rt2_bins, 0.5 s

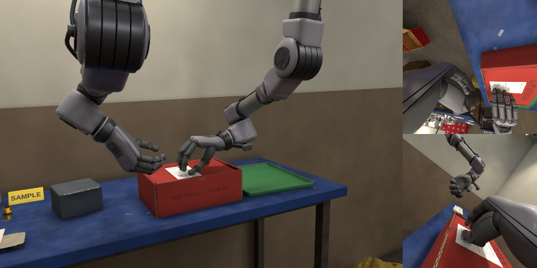R 296 6 115, -1 62 -78, 1 78 62, 10, tips 18 35 123, 22 61 125, 5 61 126, -12 61 122, -31 62 109. L 237 121 183, 27 -95 -15, 47 -1 88, 18, tips 15 -30 124, 22 -64 125, 5 -63 126, -12 -63 121, -32 -64 110. Base. Camera -540 352 367, 89 -42 -16, -43 -90 -3

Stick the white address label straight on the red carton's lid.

0 149 124 128 128 128 128 180 125 126 128 128 128 128 128 128 128 128 128 128 128 128 128 128 128 128 128 128 128 206 128 128 128 128 128 128 128 128 128 128 128 128 128 128 128 128 128 128
